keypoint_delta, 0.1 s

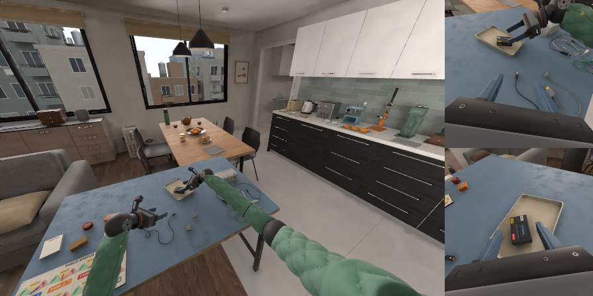R -269 696 787, -82 56 11, 12 -1 99, 70. L -318 630 525, 33 57 75, 92 0 -40, 65. Camera 744, 0 45 89, 100 0 0

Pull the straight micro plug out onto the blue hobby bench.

R523459497498499490500500510 L500500500500500500500500500
